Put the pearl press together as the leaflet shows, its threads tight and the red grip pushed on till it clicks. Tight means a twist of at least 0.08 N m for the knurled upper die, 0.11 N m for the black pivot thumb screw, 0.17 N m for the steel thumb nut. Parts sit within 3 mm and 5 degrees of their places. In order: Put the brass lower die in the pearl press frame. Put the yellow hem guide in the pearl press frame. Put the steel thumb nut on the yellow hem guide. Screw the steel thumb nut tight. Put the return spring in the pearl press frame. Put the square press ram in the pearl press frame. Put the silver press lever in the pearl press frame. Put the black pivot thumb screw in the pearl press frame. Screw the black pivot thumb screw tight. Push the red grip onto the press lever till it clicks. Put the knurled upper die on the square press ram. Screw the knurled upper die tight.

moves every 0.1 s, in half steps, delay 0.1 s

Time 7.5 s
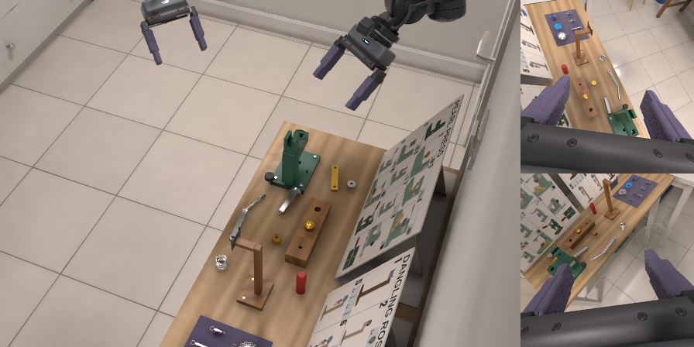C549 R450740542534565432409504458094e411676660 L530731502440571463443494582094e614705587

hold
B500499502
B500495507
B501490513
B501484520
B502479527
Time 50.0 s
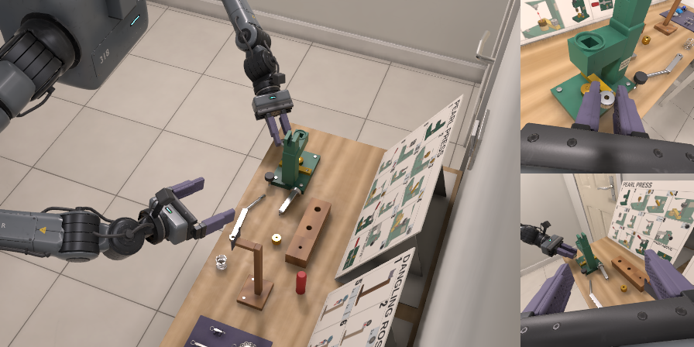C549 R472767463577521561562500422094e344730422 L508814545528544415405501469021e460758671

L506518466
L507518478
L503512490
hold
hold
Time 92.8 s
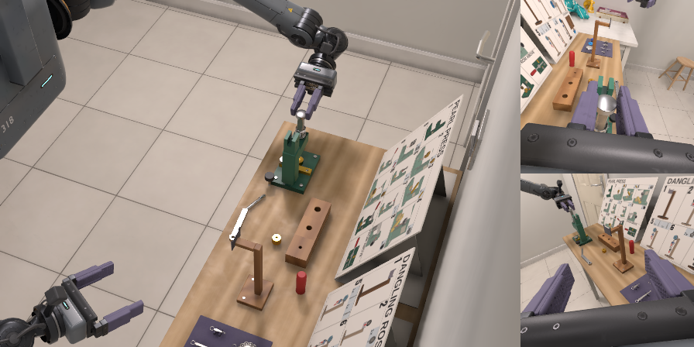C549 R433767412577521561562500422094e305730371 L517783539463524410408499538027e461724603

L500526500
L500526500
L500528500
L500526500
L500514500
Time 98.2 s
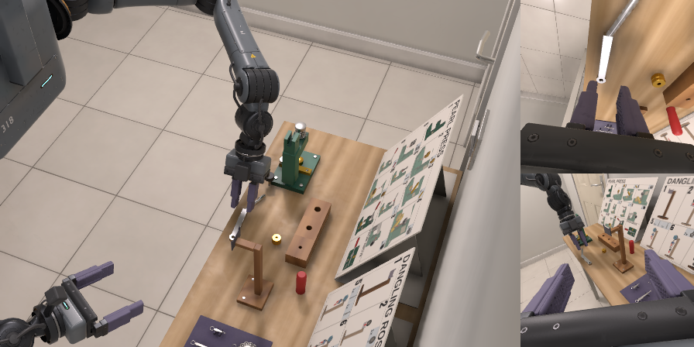C549 R433767412577521561562500422094e305730371 L483814493487591460595499468028e467728587

hold
hold
L497510497
L493522494
L488538490500502500500
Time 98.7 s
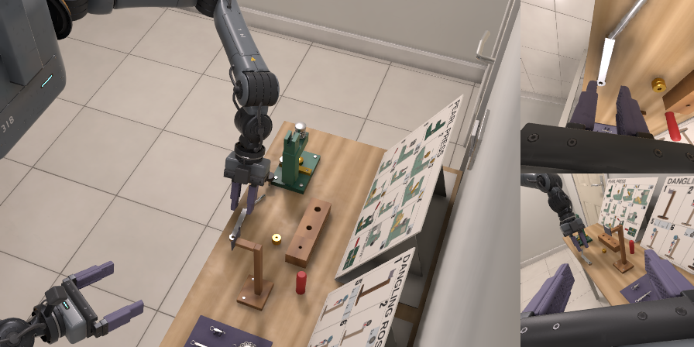C549 R433767412577521561562500422094e305730371 L483816493488591461595500470028e468729586

L486548486
L489546489
L493534494
L499524496
L499518498
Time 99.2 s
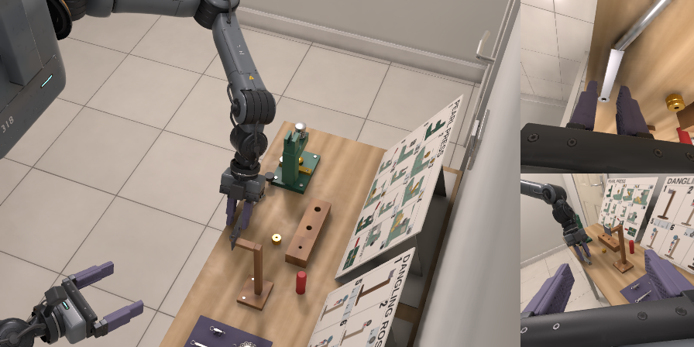C549 R433767412577521561562500422094e305730371 L480827490487591461595500469028e467735583

L499512498
hold
L500500500
L500500500500500500473
hold
hold
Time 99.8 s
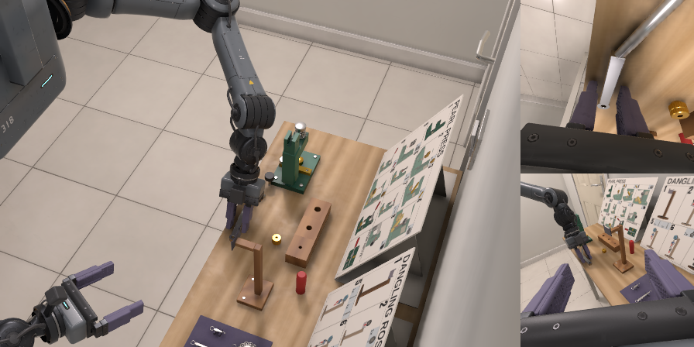C549 R433767412577521561562500422094e305730371 L480829490487591461595500469028e467736582

hold
hold
hold
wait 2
L500486500e504488500
L500468500e505476509
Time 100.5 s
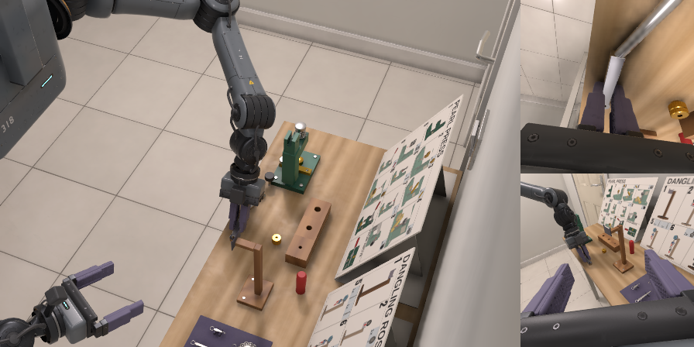C549 R433767412577521561562500422094e305730371 L480829490487591461595500469013e467736582

L501452504497502497500
L503442514492502490500
L506434532483504477500
L509428548471508464500
L514422561465510453500
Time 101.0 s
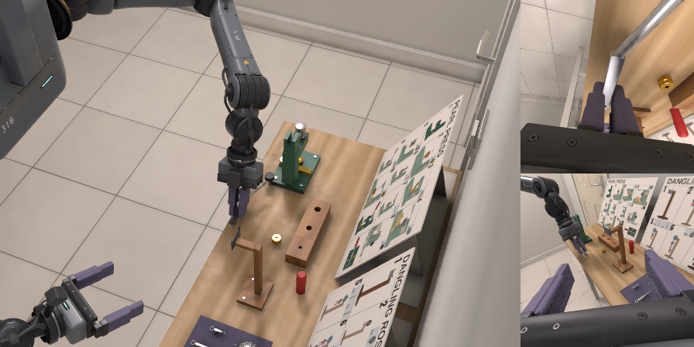C549 R433767412577521561562500422094e305730371 L480816493495589455594489467013e465730592

L520416563465508447500
L527416565466506444500
L535420566467504440500
L546428566470502437500
L555436567473498435500
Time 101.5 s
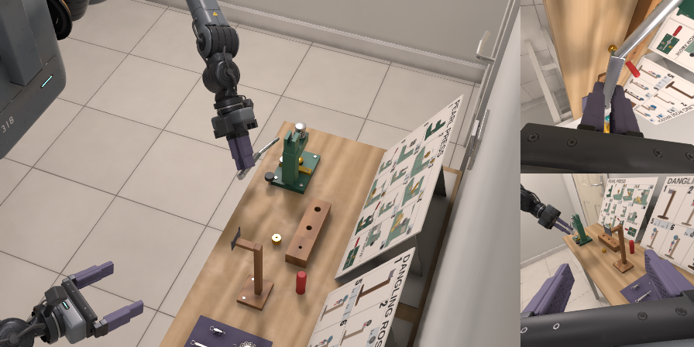C549 R433767412577521561562500422094e305730371 L487794511530564430572436473013e441721625

L565450565475494435500
L570462561478490436500
L564478551484490446500
L555488539489490459500
L552494530490490467500
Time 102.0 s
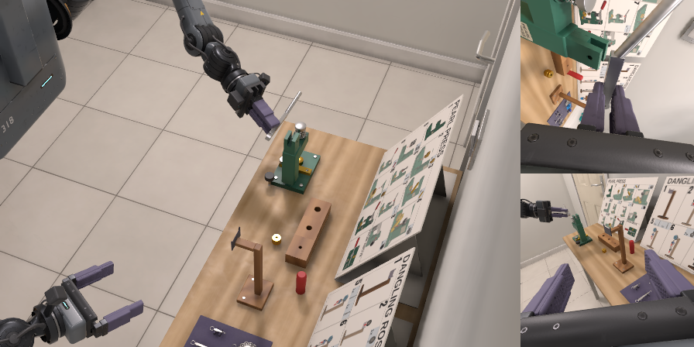C549 R433767412577521561562500422094e305730371 L503781527560522423525404492013e431719632

L548498525491490469500
L537504520493492475500
L525512514496494484500e519524482
L512522508e517518483
L505524502499500496500
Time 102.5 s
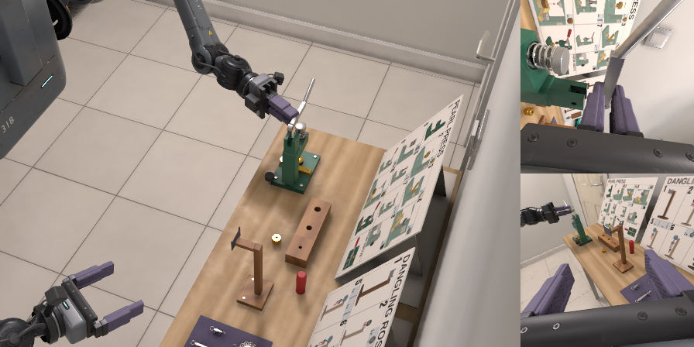C549 R433767412577521561562500422094e305730371 L514781534569501427501400499013e436727627

L500518500
L499506498500500500500
hold
hold
L500506500
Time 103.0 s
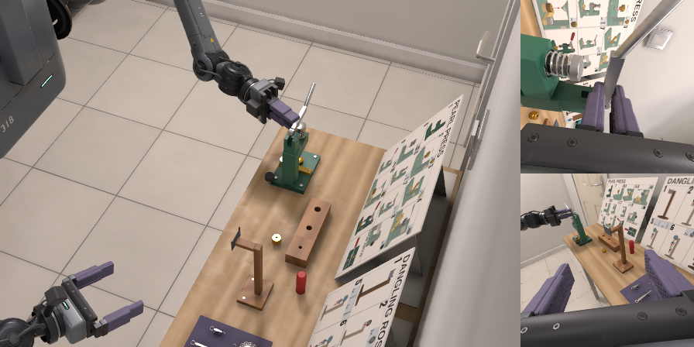C549 R433767412577521561562500422094e305730371 L514785534569500427500400500013e438729625

L500512500
hold
L500502500500498500500
hold
hold
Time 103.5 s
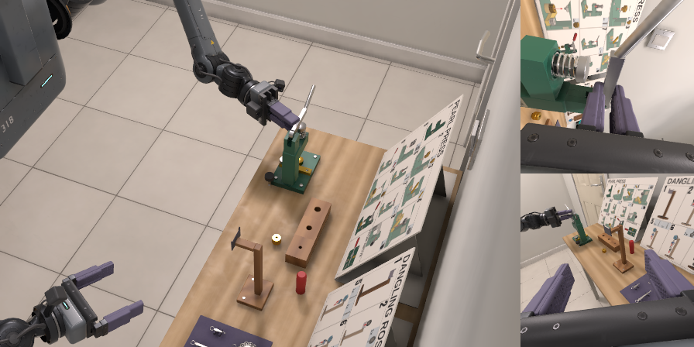C549 R433767412577521561562500422094e305730371 L514786534569500428500400500013e438730625

L500508500
L500518500
L500522500
L500520500
L500512500
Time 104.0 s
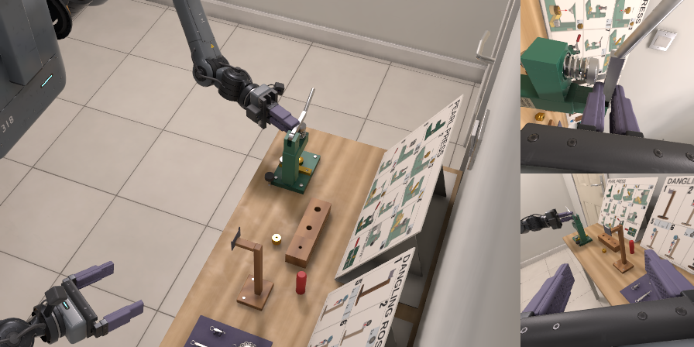C549 R433767412577521561562500422094e305730371 L514790534569500428500400500013e439732624

hold
hold
L500500500500500500514
L500500500500500500508
hold
hold
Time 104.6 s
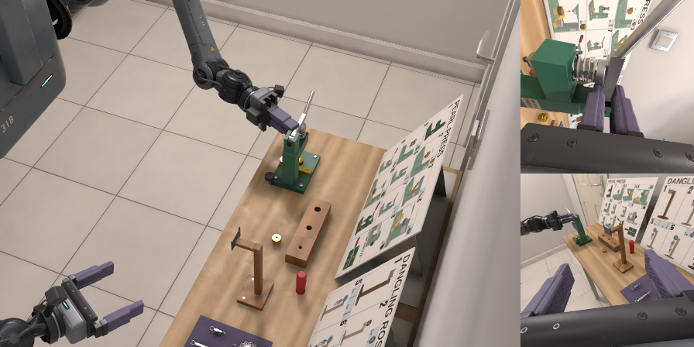C549 R433767412577521561562500422094e305730371 L514791534569500428500400500020e439734623

hold
hold
hold
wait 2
L489500511
L474500521
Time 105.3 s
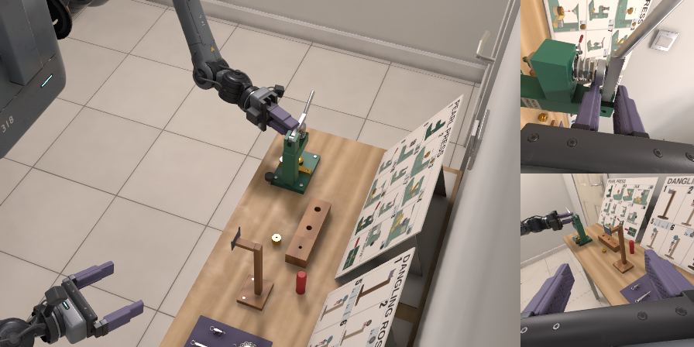C549 R433767412577521561562500422094e305730371 L514791534569500428500400500021e439734623

L460504526506500500500
L456506525513498500500
L466514511528496500500
L480520493543494501500
L489524483555494503500
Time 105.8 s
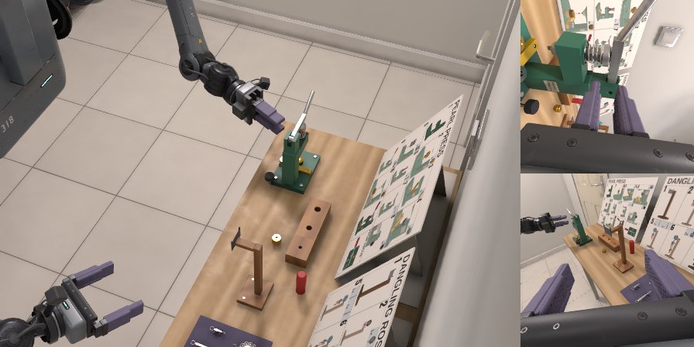C549 R433767412577521561562500422094e305730371 L505793540570508430500401488021e434728628

L488528481562496506517
L488528479567500507500
L488526479567502509500
L488524481566504511500
L487522482563506515500
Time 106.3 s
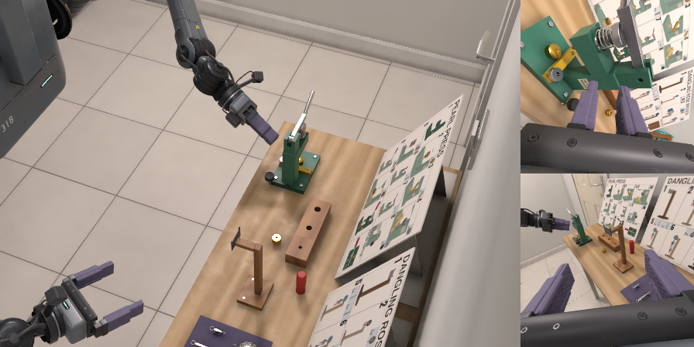C549 R433767412577521561562500422094e305730371 L502800534571548448505424436034e434722630

L488520481559508514500e554500462
L489518483554510514500e567504445
L491516482552512514500e582502428
L491518482551514517500e596492402
L496516482549514516500e593490390
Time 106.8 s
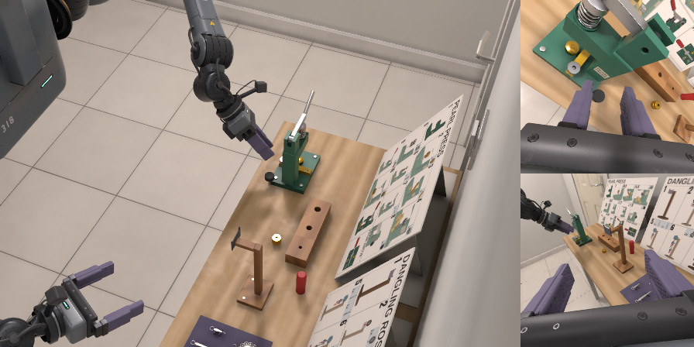C549 R433767412577521561562500422094e305730371 L498805529560577477504469405038e448723618

L497512486542510514500
L494512489530506512500
L496508495515502507500
hold
L498502501501500502500
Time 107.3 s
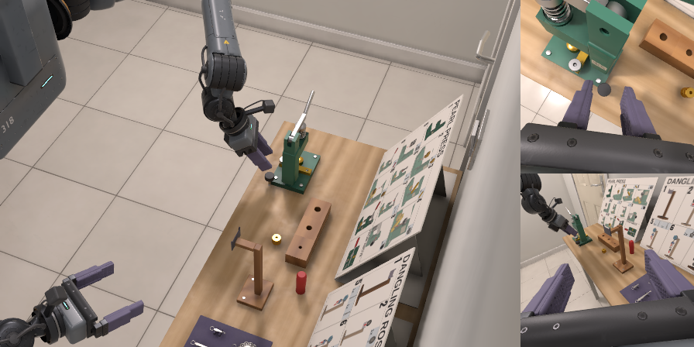C549 R433767412577521561562500422094e305730371 L498808525551586498496500400038e465722597

L498502501
hold
hold
L500502500
L502512499
L506522500
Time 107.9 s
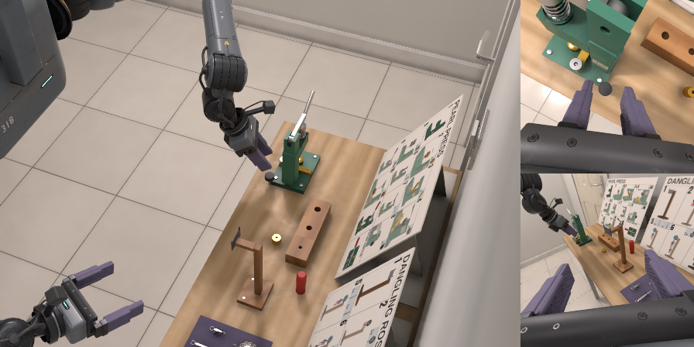C549 R433767412577521561562500422094e305730371 L498808525550587498496500400038e465722597

L511538500
L515548499
L512544498
L507532497
L504524500
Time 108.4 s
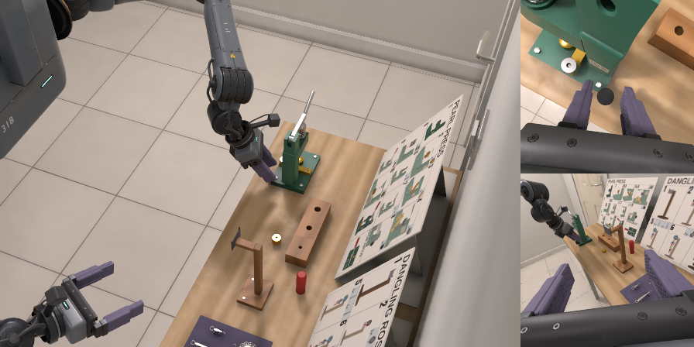C549 R433767412577521561562500422094e305730371 L501819525550587498496501400038e464726596

L503518501
hold
hold
L500500500
L500500500500500500462
hold
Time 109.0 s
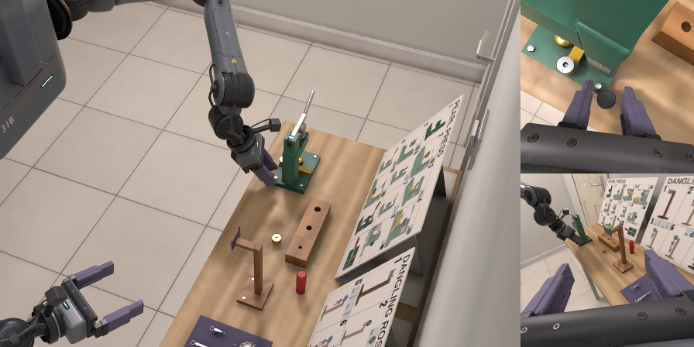C549 R433767412577521561562500422094e305730371 L501822525550587498496500400038e464728595

hold
hold
hold
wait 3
L500486500
L500470500
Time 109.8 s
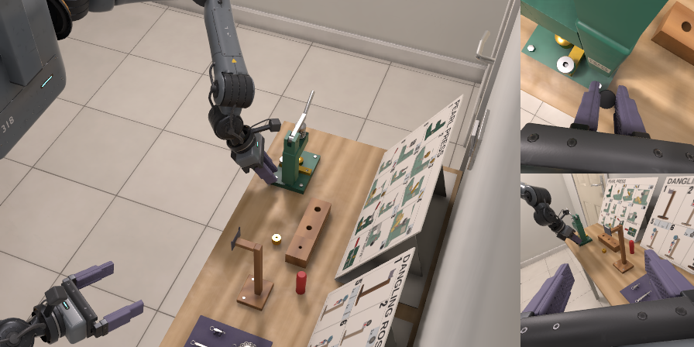C549 R433767412577521561562500422094e305730371 L501822525550587498496500400022e464728595

L500460500498496501500
L500458500494492500500
L497468503484480497500
L492480507475468497500e487494522
L488486507466456496500e485498527
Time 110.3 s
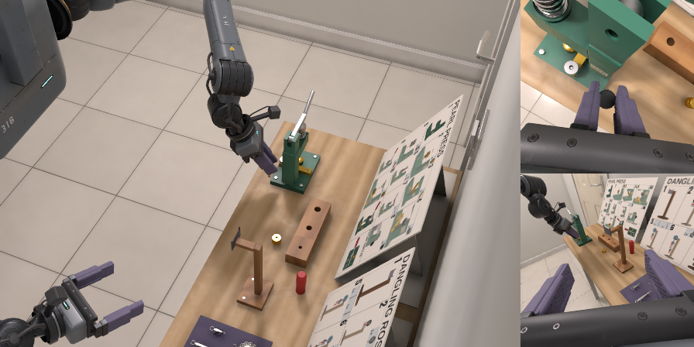C549 R433767412577521561562500422094e305730371 L501813525551586497503494400022e463725598

L488486507461450493500
L489486506459450494500
L491484505456450495500
L494484507454450496500
L494484507454452498500
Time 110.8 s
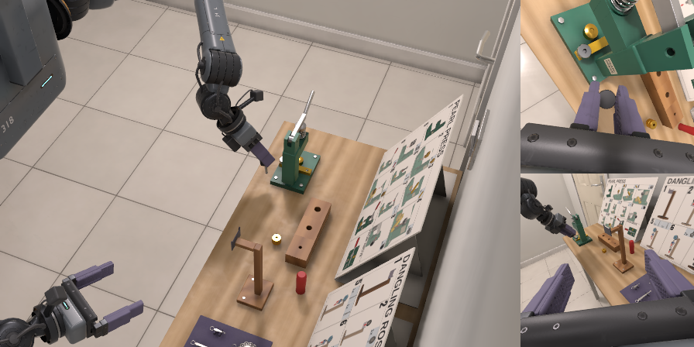C549 R433767412577521561562500422094e305730371 L498809527558581490544459420022e458726607

L493484505452454499500
L495484504451454499500
L497482503451456499500
L497482503451456499500
L498484505449458502500
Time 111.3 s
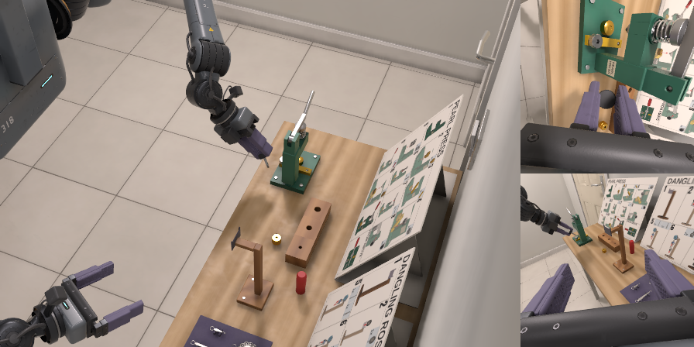C549 R433767412577521561562500422094e305730371 L496804529565574482569433473022e449726617

L498484507448458503500
L500482506448460503500
L500482506448460503500
L500482506446462503500e482490515
L500482506444462504500e485494512
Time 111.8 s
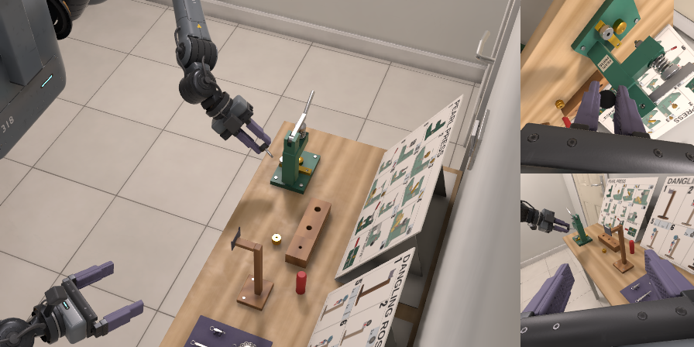C549 R433767412577521561562500422094e305730371 L496800530571566475570437535022e441725624

L501482508445462506500
L498486507445464508500
L499484509443466509500
L499484509445468508500
L505488507455474506500
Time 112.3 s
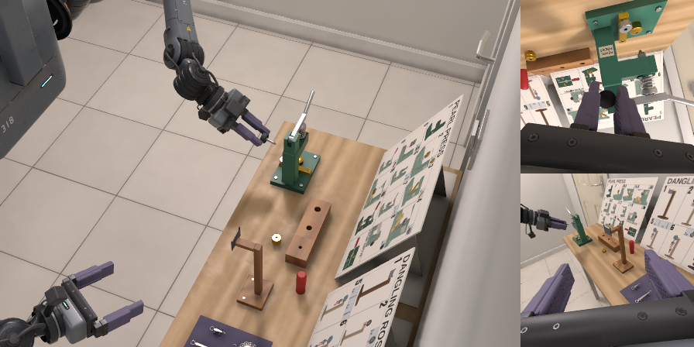C549 R433767412577521561562500422094e305730371 L496795533577556469552474582022e436724628

L511492500467482504500
L519496495480490503500
L524498491492494501500
L519498493498498501500
hold
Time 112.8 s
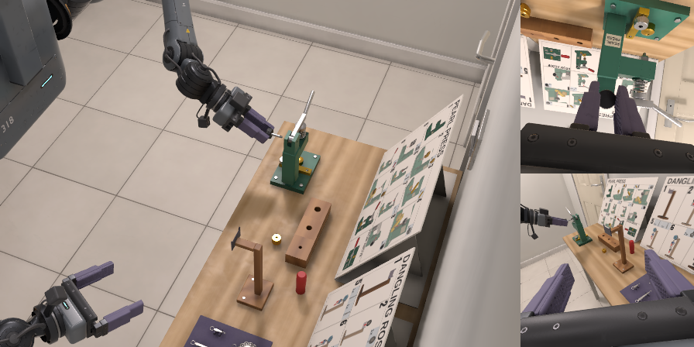C549 R433767412577521561562500422094e305730371 L499793532580550467538500592022e436725627

hold
hold
L506500498
L511500496
L515500494
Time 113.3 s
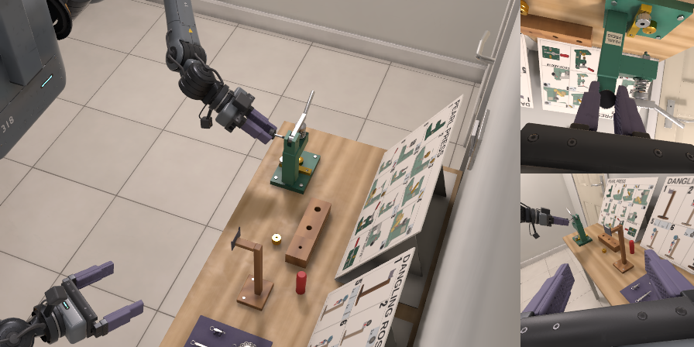C549 R433767412577521561562500422094e305730371 L501793532580550467538500592022e437725627

L515500494
L509500496
hold
hold
L506500498
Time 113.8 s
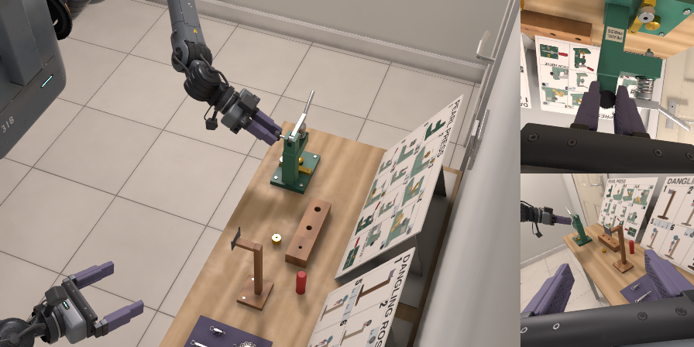C549 R433767412577521561562500422094e305730371 L503793531580550467538500592022e438726626

L512500493
L514500492
L513500495
L507500497
L504500499
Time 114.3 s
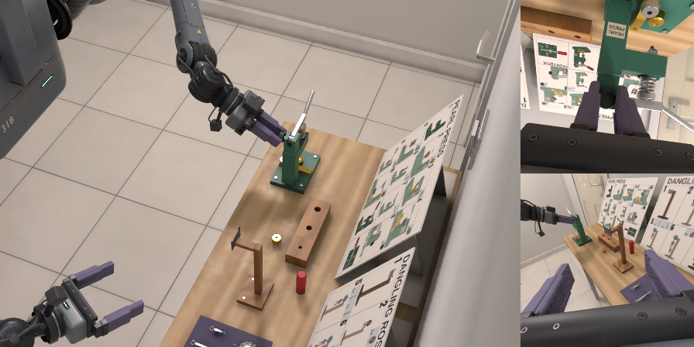C549 R433767412577521561562500422094e305730371 L506793530580550467538500592022e439726625

hold
hold
L504500499500500500514
L504500499500500500504
hold
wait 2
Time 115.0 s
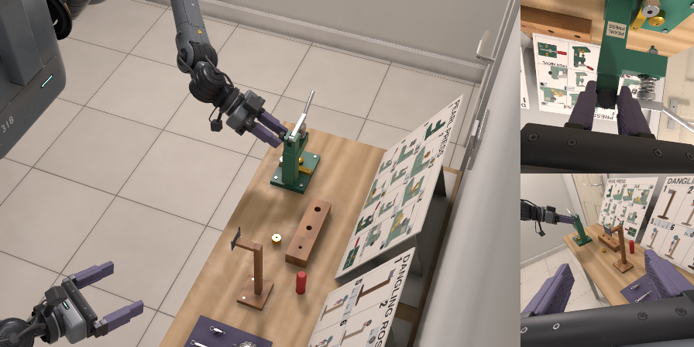C549 R433767412577521561562500422094e305730371 L507793530580550467538500593026e439726625

hold
L500500500498500494500
L501498497495500487500
L501498497489500476500
L504496499485500465500
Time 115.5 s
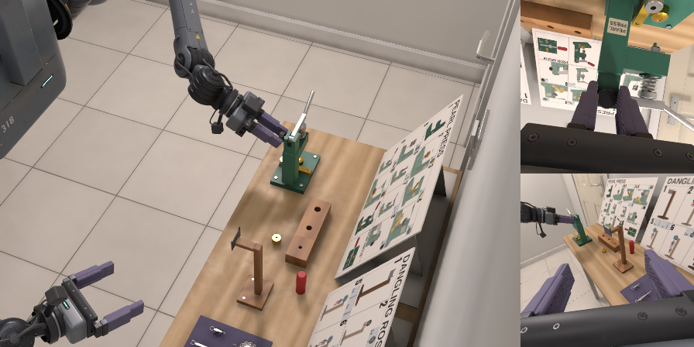C549 R433767412577521561562500422094e305730371 L507793529583544466538500592027e440728624

L504494499484500457500
L506494500483500455500e512566459
L504494500484498459500
L502492499488498468500
L500496500493500481500
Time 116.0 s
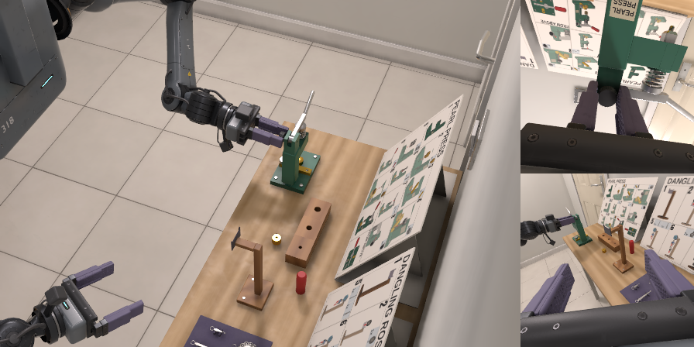C549 R433767412577521561562500422094e305730371 L508791529592506462538500592026e442743616

hold
hold
hold
hold
L501516504e487514500
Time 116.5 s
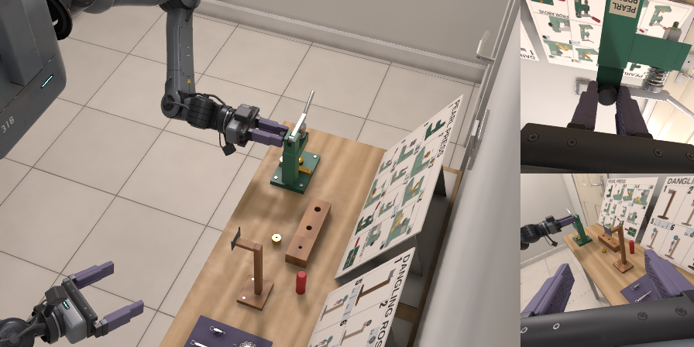C549 R433767412577521561562500422094e305730371 L508791529592500462538499592026e442747614

L503528507e481522501
L497524499
L494504489500500500500
L496470489
L498446494
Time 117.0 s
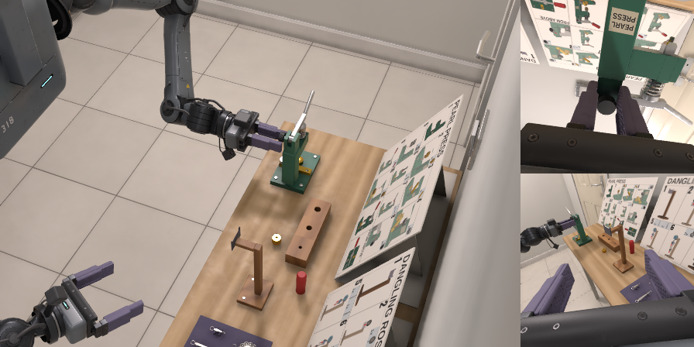C549 R433767412577521561562500422094e305730371 L508794529593500462538499593028e439751613

L501456504
L506488511
L506528511
L502554506
L499542496
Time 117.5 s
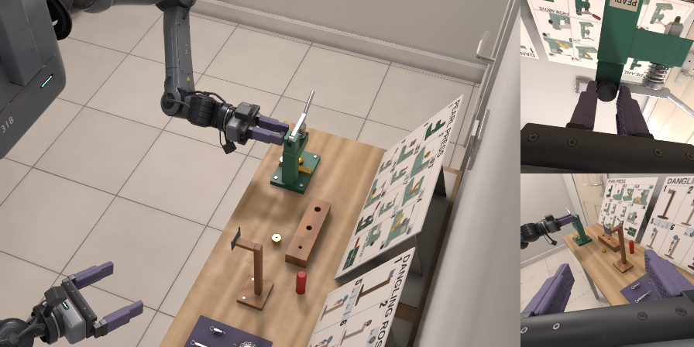C549 R433767412577521561562500421094e305730371 L508791529592500461539500592027e439747616

L494512489
L496470489
L498446494
L501456504
L504488511
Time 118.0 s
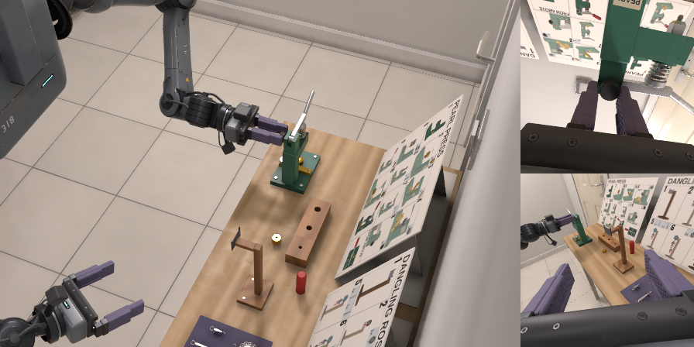C549 R433767412577521561562500422094e305730371 L508788529592500462538500592027e439748615

L504528511e503506492
L502554506e505524479
L499542496
L494512489
L496472489
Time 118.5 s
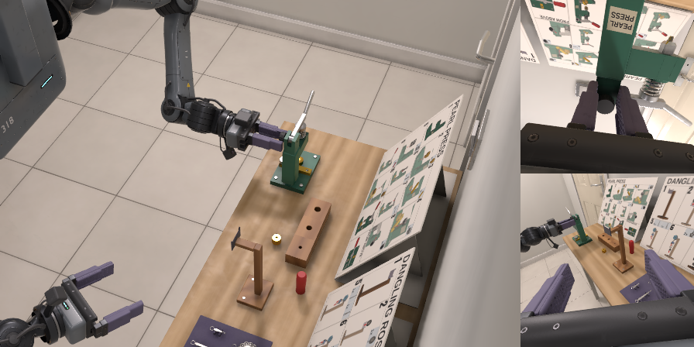C549 R433767412577521561562500422094e305730371 L508795529592500461539500592026e439750614

L498446494
L503456503
L506488511
L504528511
L502554506
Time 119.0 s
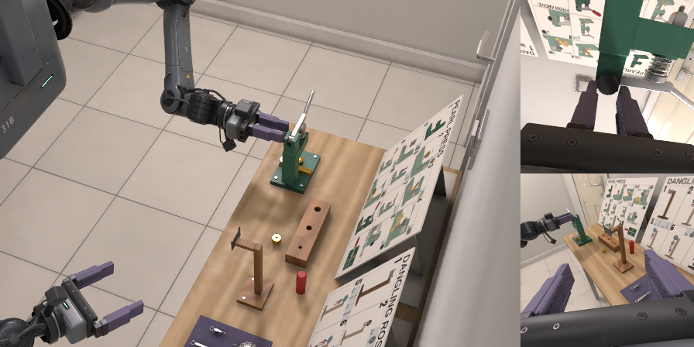C549 R433767412577521561562500422094e305730371 L508788529592500461539500592028e439746616

L497544497
L494514489
L496472489e508490499
L498446494
L501456504
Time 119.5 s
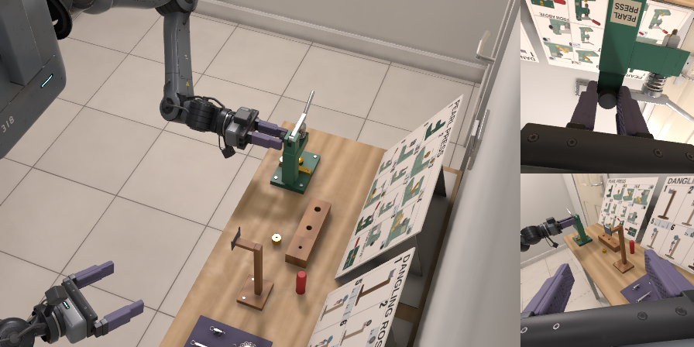C549 R433767412577521561562500422094e305730371 L508791529593500462538499593027e439750614

L504486511
L504528511
L502554506
L499542496
L496514489
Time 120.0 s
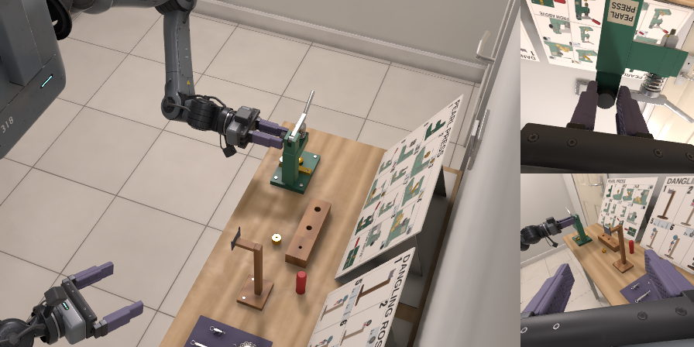C549 R433767412577521561562500421094e305730371 L508794529592500461539500592027e439749615

L496472489e494500507
L498446494
L501456504
L504486511
L504528511
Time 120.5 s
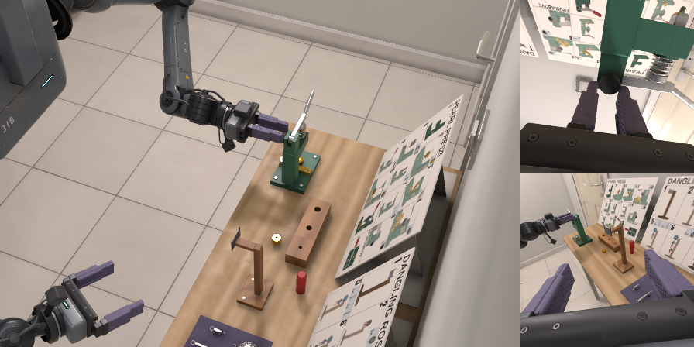C549 R433767412577521561562500422094e305730371 L508787529592500462538500592026e438748617

L501556504
L499544496
L494512489
L494472489
L498446494
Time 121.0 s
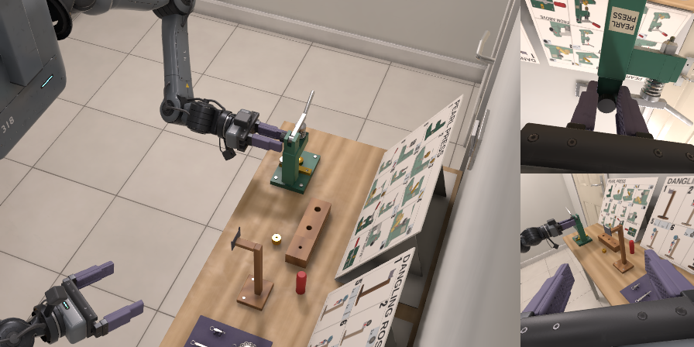C549 R433767412577521561562500422094e305730371 L508794529592500462538499592028e437752614

L501456504
L504488511
L504528511
L502554506e503524480
L499544496
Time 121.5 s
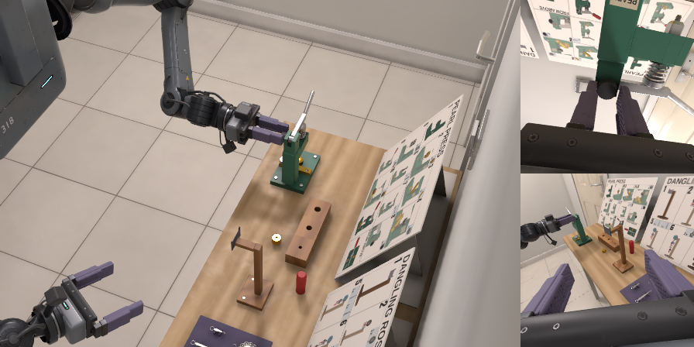C549 R433767412577521561562500421094e305730371 L508791529592500461539500592028e437748617

L496512489
L496472489
L498446494
L501456504
L506484511
